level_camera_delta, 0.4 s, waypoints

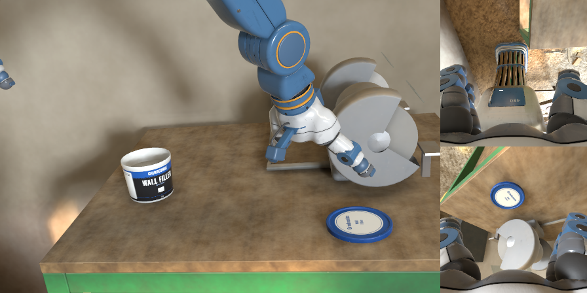R 119 303 698, 28 90 33, -73 -2 69, 115, tips 0 -81 109, 15 78 114, -15 78 114. L -451 143 805, 0 100 0, 99 0 -13, 115, tips 0 72 116, 15 -71 117, -15 -71 117. Camera 473, -4 36 93, 99 11 0

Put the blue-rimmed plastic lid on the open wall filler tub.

R548556521510509498500t500500501i500503498m500503498 L500500500
